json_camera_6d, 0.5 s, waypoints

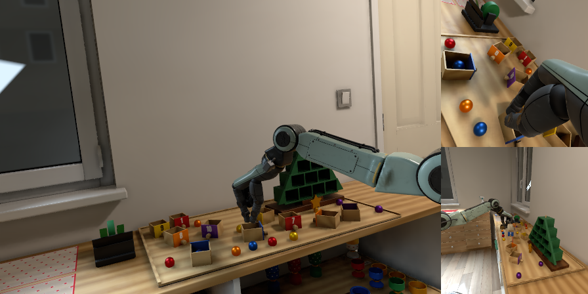R 84 201 885, 5 99 14, -78 -4 62, 0, tips 19 46 149, 23 62 150, 8 52 88, -13 48 78. Base. Camera 391, -10 -99 -10
{"arm": {"position": [0.084, 0.201, 0.885], "rotation": [-0.620, 0.137, -0.773, -0.783, -0.044, 0.620], "gripper": 0.000, "thumb": [0.019, 0.046, 0.149], "index": [0.023, 0.062, 0.150], "middle": [0.008, 0.052, 0.088], "ring": [-0.013, 0.048, 0.078]}, "base": [0.000, 0.000, 0.000]}

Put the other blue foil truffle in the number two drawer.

{"arm": {"position": [0.086, 0.210, 0.858], "rotation": [-0.610, 0.114, -0.784, -0.791, -0.028, 0.611], "gripper": 0.017, "thumb": [0.019, 0.030, 0.149], "index": [0.020, 0.082, 0.150], "middle": [0.008, 0.052, 0.088], "ring": [-0.013, 0.049, 0.079]}, "base": [0.000, 0.000, 0.000]}
